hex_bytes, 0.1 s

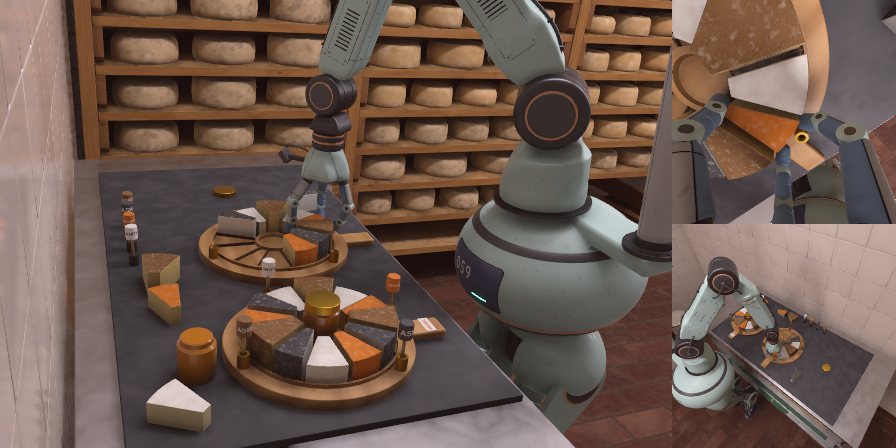R 11 501 1191, 0 100 0, 84 0 55, 66, tips 0 -72 148, 23 12 146, -23 12 146. Base. Camera 1359, 3 39 92, 100 -8 0

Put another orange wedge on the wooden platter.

800800800800800800814800800800800800800800800800800800800
